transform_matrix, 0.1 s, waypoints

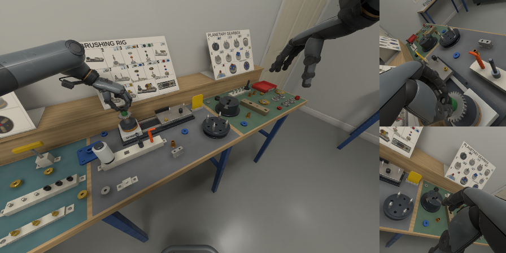R 510 -290 1209, 0 0 -100, 99 17 0, 96, tips 17 -13 122, 29 106 123, 6 107 125, -18 107 121. L 611 308 1025, 1 1 -100, -33 94 0, 20, tips 18 -29 123, 25 -65 124, 6 -66 124, -13 -42 56. Base. Head 0 42. Camera 134 1 1342, 74 0 -67, 0 -100 0
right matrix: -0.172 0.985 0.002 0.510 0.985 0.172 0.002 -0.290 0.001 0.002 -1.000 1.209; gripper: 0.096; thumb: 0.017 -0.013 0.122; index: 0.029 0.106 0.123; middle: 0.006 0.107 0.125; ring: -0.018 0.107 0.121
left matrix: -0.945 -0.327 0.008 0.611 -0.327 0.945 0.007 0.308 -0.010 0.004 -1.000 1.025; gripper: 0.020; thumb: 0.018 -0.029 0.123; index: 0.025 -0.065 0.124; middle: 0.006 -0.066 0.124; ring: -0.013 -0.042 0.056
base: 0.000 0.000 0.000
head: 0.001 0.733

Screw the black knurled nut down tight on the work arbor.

right matrix: -0.162 0.987 -0.008 0.510 0.987 0.162 0.001 -0.291 0.003 -0.008 -1.000 1.209
left matrix: -0.992 0.129 0.010 0.613 0.129 0.992 0.002 0.308 -0.010 0.004 -1.000 1.026; gripper: 0.006; thumb: 0.018 -0.041 0.119; index: 0.025 -0.061 0.123; middle: 0.006 -0.059 0.121
head: 0.018 0.733
